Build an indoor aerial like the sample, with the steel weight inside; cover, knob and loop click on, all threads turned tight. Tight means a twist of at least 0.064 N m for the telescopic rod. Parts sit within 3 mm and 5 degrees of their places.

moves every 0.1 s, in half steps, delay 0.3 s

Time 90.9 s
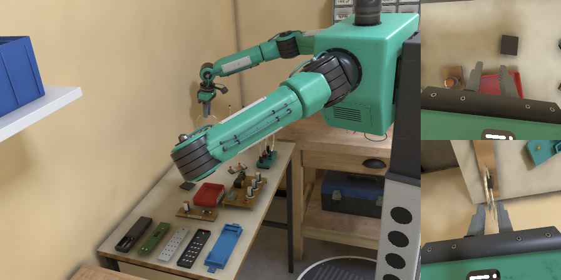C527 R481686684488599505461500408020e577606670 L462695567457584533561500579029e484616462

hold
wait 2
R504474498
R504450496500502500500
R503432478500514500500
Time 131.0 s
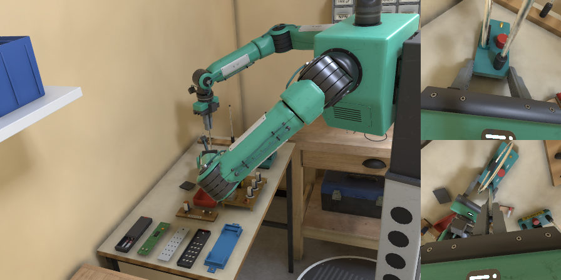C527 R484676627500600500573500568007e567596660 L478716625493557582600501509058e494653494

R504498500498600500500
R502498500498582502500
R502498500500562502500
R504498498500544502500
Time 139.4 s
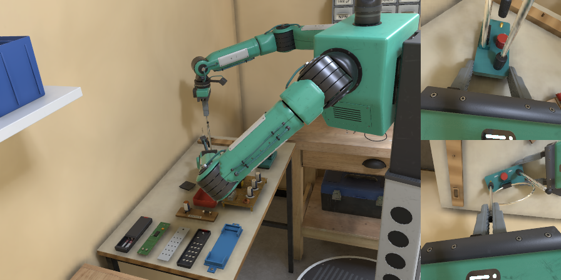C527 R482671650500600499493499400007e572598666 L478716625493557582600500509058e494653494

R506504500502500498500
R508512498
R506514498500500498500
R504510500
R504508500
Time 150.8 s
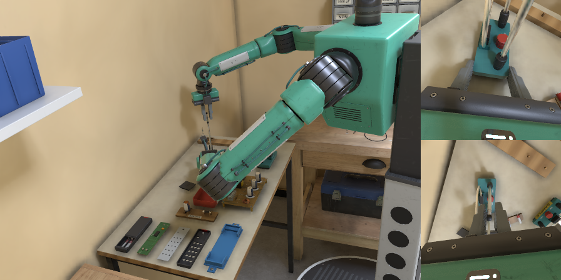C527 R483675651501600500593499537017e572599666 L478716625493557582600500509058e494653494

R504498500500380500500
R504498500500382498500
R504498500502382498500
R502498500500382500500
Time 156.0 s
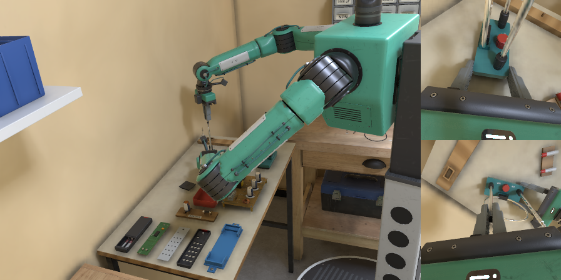C527 R483676651500600500546500411007e572599666 L478716625493557582600500509058e494653494

R502498500502382500500
R504498500500382500500
R504498500500382498500
R502498500500382498500
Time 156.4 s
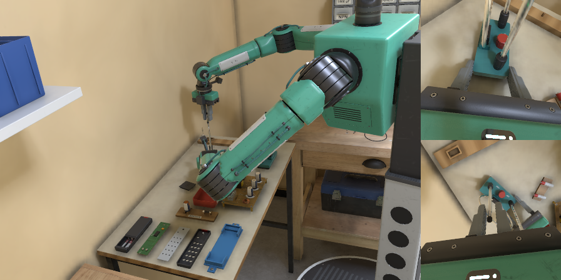C527 R483676651501600500587499452017e572598666 L478716625493557582600500509058e494653494

R502496500500382500500
R502498500500380500500
R502498500500380500500
R502498500500382500500
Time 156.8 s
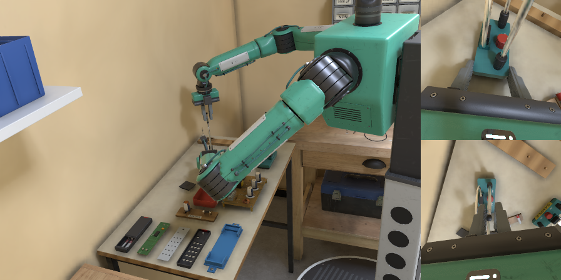C527 R483676650501600500593499537017e572599666 L478716625493557582600500509058e494653494

R504498500500382498500
R504498500500382498500
R502498500500382500500
R502498500500382500500
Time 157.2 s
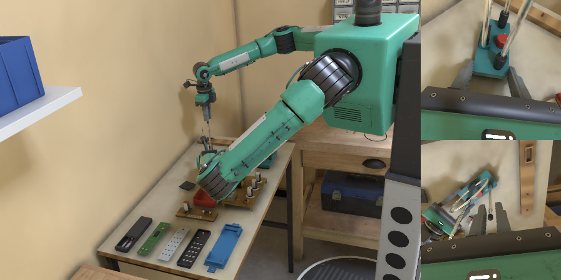C527 R483676651500600500529500596017e572599666 L478716625493557582600500509058e494653494

R504498500500380498500
R504498500500382498500
R502498500500382500500
R502498500500382500500
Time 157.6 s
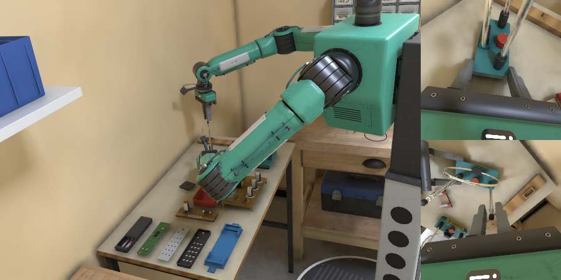C527 R483676651500600500444500583017e572600666 L478716625493557582600500509058e494653494

R502498500500380498500
R504500500500382498500
R504500500500382498500
R504498500500382500500
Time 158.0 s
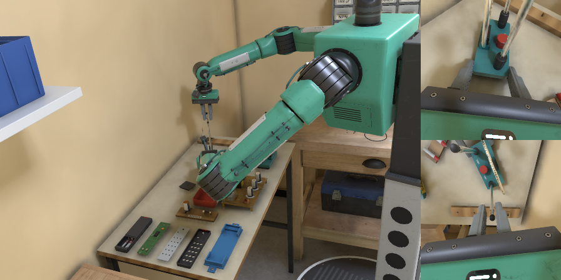C527 R483676651500600500402500519017e572600666 L478716625493557582600500509058e494653494

R502498500500382500500
R502498500500382498500
R502498498500388498500
R504498500500430500500
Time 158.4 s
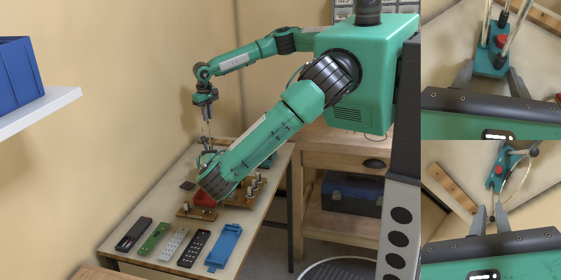C527 R483676651500600500432500427017e573600666 L478716625493557582600500509058e494653494

R504498500500476500500
hold
hold
R504498500500550500483
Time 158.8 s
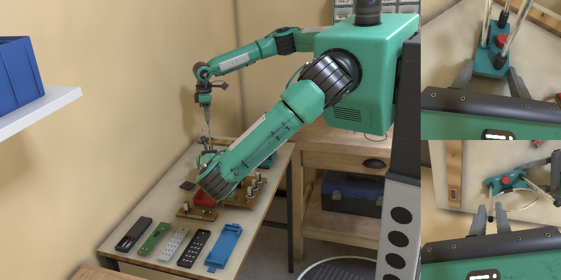C527 R483676650500600500496500400017e573601666 L478716625493557582600500509058e494653494

R504498500500600502500
R502498500500616502500e492496494
R502500502500618502500
R502500502502620502500
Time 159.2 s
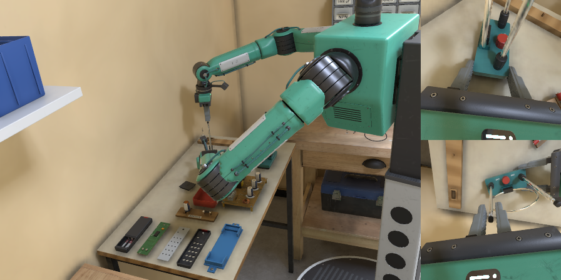C527 R483676651501600500486500401017e572601666 L478716625493557582600500509058e494653494

R504498502502620502500
R504498502500618502500
R504500504500618502500
R504500504500620500500
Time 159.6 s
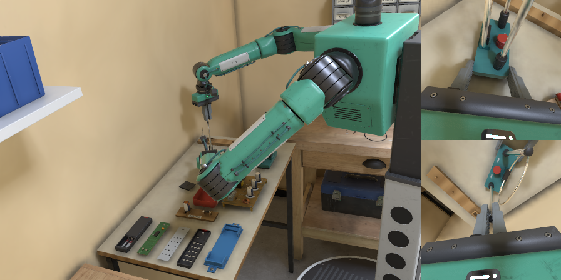C527 R483676650500600500414500448007e572600666 L478716625493557582600500509058e494653494

R504500502500620500500
R506500502502618500500
R506500502502618500500
R506500502500618500500
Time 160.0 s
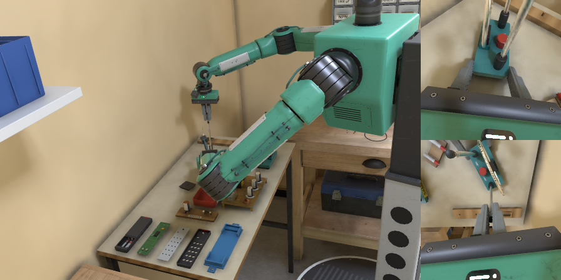C527 R482676650500600500406500535007e572600666 L478716625492558581600501509058e494653494

R506500502500618500500
R506500500500618500500
R506500500502620500500e494496494
R504500500502620500500
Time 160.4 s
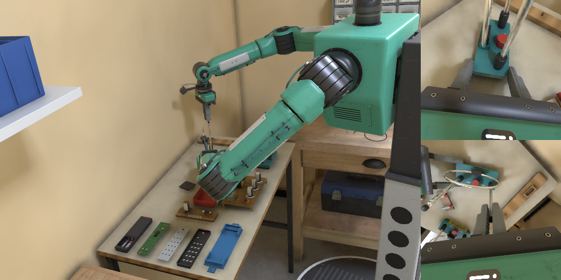C527 R483676650500600500468500595007e572600666 L478716625492557582600502508058e494653494

R504500498502618500500
R504500498502618502500
R504500498502618502500
R504502500500618500500
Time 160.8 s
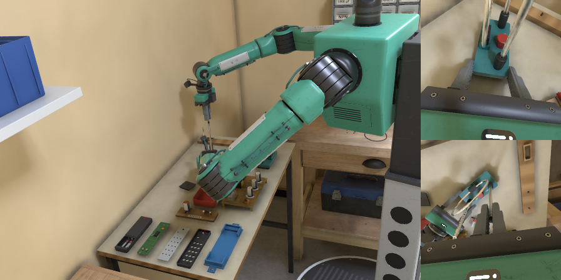C527 R483676651500600500554500584007e572599666 L478716625493557582600502508058e494653494

R504502498500618500500
R504500498502618500500
R504500498502618500500
R504500498502618502500
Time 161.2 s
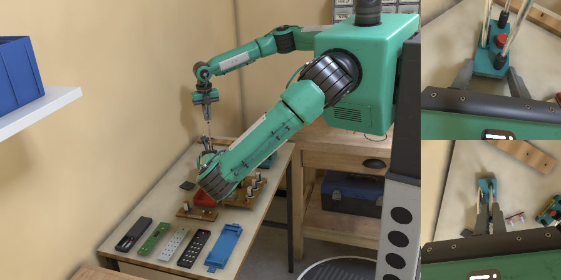C527 R483676651500600500599500510007e572599666 L478716625493557582600501508058e494653494

R504500498500610502500
R502500498500570500500
R502500500
hold
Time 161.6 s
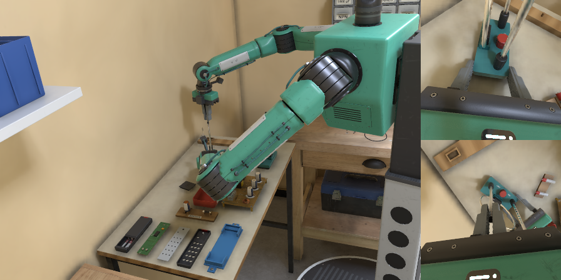C527 R483676651500600500578500438007e572599666 L478716625493557582600500509058e494653494

hold
R504500498502452500510
R502500498502404500500
R502498500500386498500
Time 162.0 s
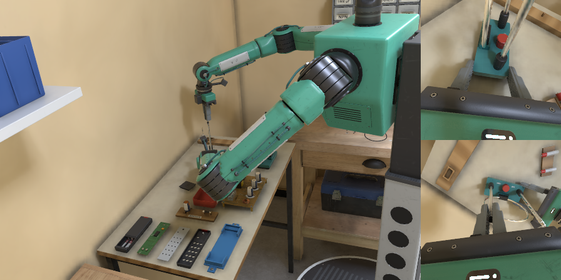C527 R483676651500600500546500411007e572599666 L478716625493557582600500509058e494653494

R502496500500384498500
R504498500500384500500
R504498500500386500500
R502498502502386498500
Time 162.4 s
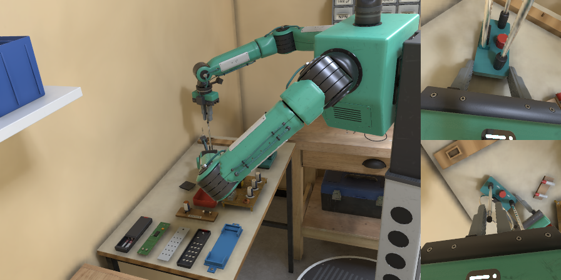C527 R483676651500600500586500449017e572599666 L478716625493557582600500509058e494653494

R502498500502384498500
R502498500500384500500
R504498500500386500500e498498498
R504498500500386500500
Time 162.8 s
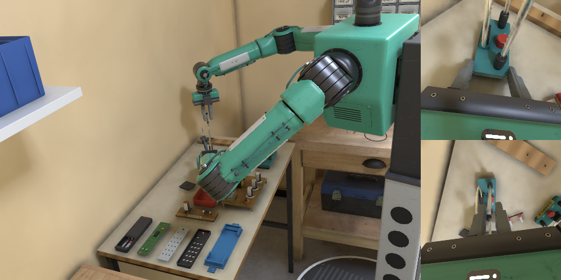C527 R483676651501600500594499533017e572600666 L478716625493557582600500509058e494653494

R502498500500386498500
R502500500500384498500
R502498500500384498500
R504498500500386500500
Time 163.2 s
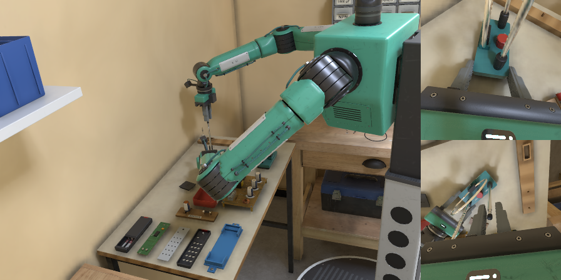C527 R483676651500600501535499593017e572599666 L478716625493557582600500509058e494653494

R504498500500384500500
R504498500500384498500
R502498500500384498500
R502498500500386498500
